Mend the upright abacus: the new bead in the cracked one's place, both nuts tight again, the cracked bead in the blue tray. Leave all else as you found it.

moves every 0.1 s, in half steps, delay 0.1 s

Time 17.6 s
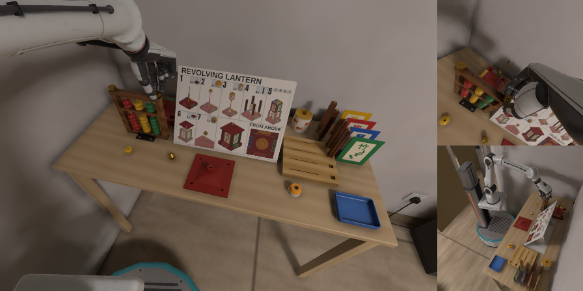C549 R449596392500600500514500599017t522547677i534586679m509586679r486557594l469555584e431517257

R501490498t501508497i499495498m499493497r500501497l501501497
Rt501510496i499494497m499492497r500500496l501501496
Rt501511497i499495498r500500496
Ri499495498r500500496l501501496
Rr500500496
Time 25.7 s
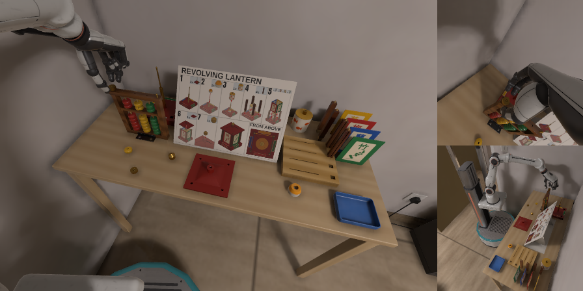C549 R408596401500600499506501600046t521532676i534600678m509600678r486557594l470555585e424519266

hold
hold
R501498498
hold
R501500496500502500500t500505500i499494500m500494500
R500502494t500511500i499489500m500488500
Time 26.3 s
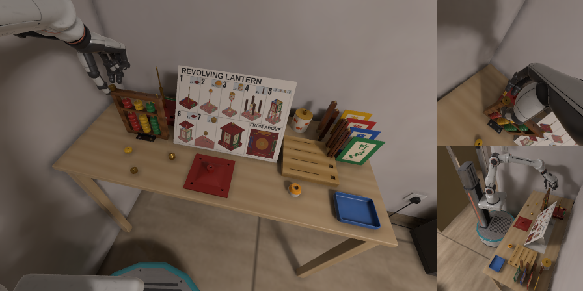C549 R408596401500600500507500600044t521533676i534599678m509599678r486557594l470555585e424519266

R500504494t500511500i500488500m500488500
Rt500511500i500487500m500487500
Rt500510500i500494500m500494500
R501498496t500503500i500494500m500495500
R501498496t501505498i499496498m500497498r500500499l501500499
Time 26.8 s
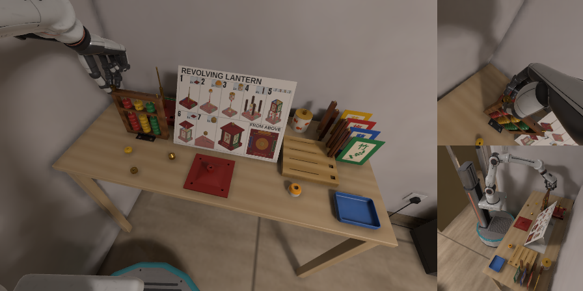C549 R408597401500600500507500600018t521546677i534585679m509585679r486557594l470555585e424519265

Rt502513495i498492497m500492496r500500496l501500496
Rt502521492i498489495m499489494
Rt502520493r500500496l501501496
Rt502520493i498488496m499489495r500500496l501501496
Rt502519494r500500496
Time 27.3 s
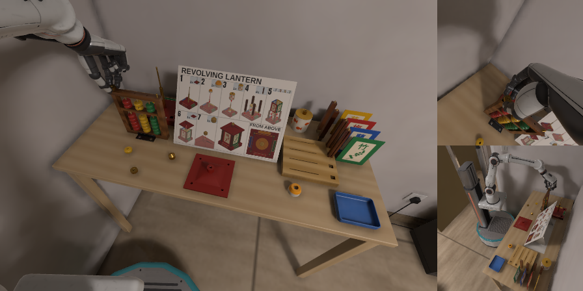C549 R408597401500600500507500600014t522548676i534584677m508583677r486557588l470556579e424519265

R503496499500492500500r500501496l500501497
R503496499500476500500r499501496l500501497
R503496499499464502500
R501496498499460502500t500520494r499501496l500501497
R501496498499462502500
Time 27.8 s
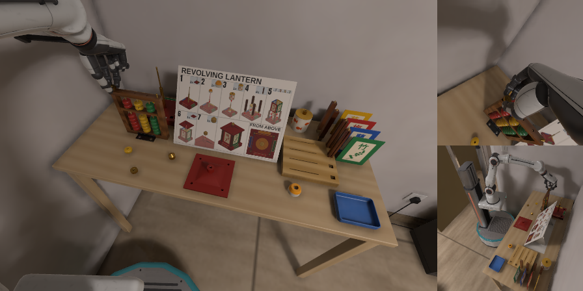C549 R408597401500600500483500599014t523548676i534584678m508582677r486558582l469558575e426520266

R501496498499462502500
R501498496501462503500t499519493m500491496r500502499l500501499
R503498497501462503500
R501498498499470502500
R501498498t498519494r500502499
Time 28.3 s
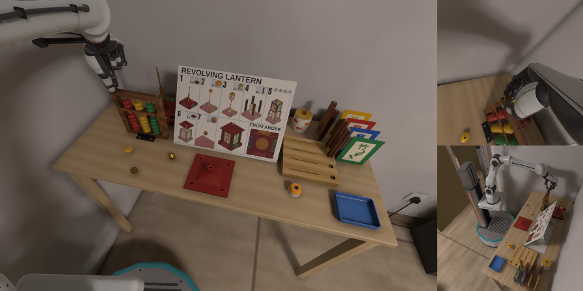C549 R408597401500600500451500587014t523548676i534584678m508582677r486560580l469559573e428521271

hold
R501498498500500500500
hold
Rt499510497i499494498m500495498
Rt500501500i500501500m500500501
R501498496t500499500m500501500
Rt500499500i500502500m500502500
Rt500498500i500502500m500502499
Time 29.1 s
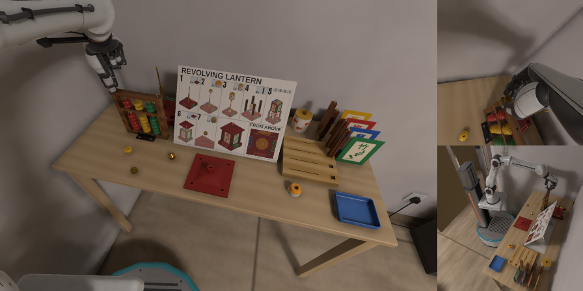C549 R408597401500600500450500587018t522546676i534586678m508585678r486561580l469559573e428521271

R501496498t500497500i500502500m500502500
R488494504t500491500i500510500m500511500r500497504l501498503
R467494517t499491500i499511500m501514500r500496505l501497505
R471496518i499508500m501509500r500497510l501497508
R503496509
R526496511t499503500r500500506l500500504
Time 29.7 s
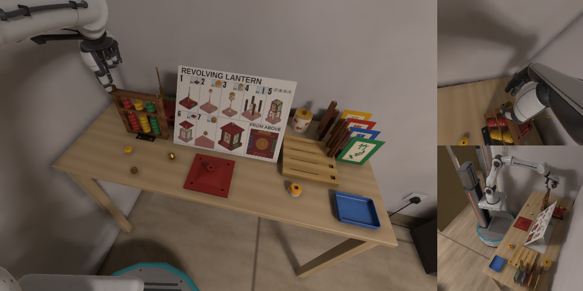C549 R404597403500600499450501587044t522532677i533597678m509598678r486557588l469556579e427523275

R530496518t497504500l500500502
R518498527t496506499r500500503l500500503
R504498533t497509499
R488498530t499510498r500500502l501500502
R473498518t502510499
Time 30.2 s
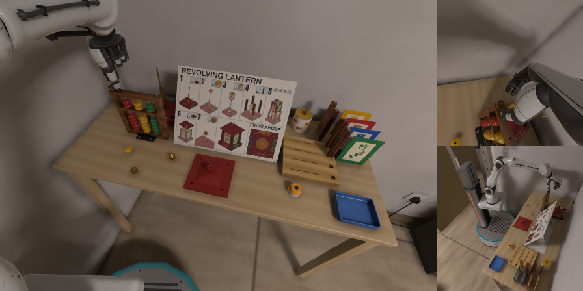C549 R408596410500600499450500587044t517532677i533597678m509597678r486557593l469556584e428527281

R467496504t504509499
R468498489t506505500
R471496478t509502500
R482496467t509497501
R501498465t504494501
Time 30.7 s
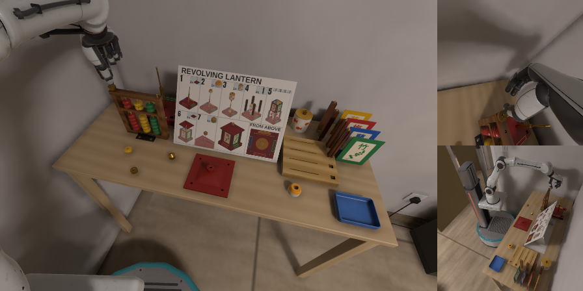C549 R400596409500600500450500586032t522544675i533597678m509597678r486557594l470556585e426525279

R515498467t501493501
R528500478t499490502
R537500491t497491501
R536500506t495492501
R532500519t492495501
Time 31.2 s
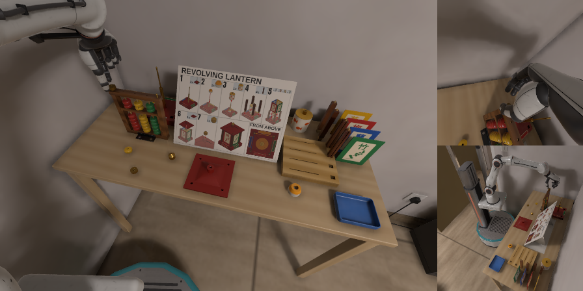C549 R405596404500600500450500587041t527535677i533597678m509597678r486557594l470556585e428523275

R520500528t492500500
R506498533t493505499
R488498530t497508499
R474498521t500509499
R467498506t503509499
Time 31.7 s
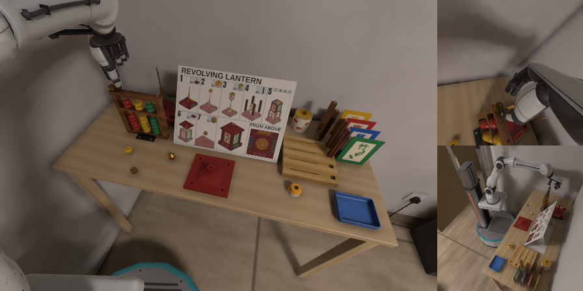C549 R407596411500600499450500587046t515530677i533597678m509597678r486557594l470556585e428527282

R467498491t506508499
R471496478t509504500
R480496466t513500501
R496496461t511494502
R515500467t506492502
